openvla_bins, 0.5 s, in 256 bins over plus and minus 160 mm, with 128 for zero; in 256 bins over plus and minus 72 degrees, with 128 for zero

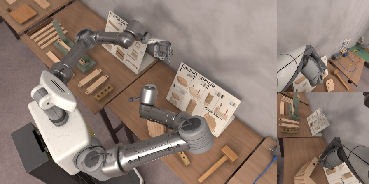R 58 41 1409, 10 57 82, 7 -82 56, 0, tips 17 41 135, 17 63 136, 7 47 73, -11 45 65. L 148 -150 1314, 31 94 15, -94 32 -9, 0, tips 22 -47 87, 19 -51 134, 7 -47 80, -11 -43 72. Camera 1572, -10 -52 -85

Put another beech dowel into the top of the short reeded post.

128 131 133 128 128 128 0 128 128 128 128 128 128 128 128 128 128 128 128 128 128 128 128 128 128 0 128 128 128 128 128 128 128 128 128 128 128 128
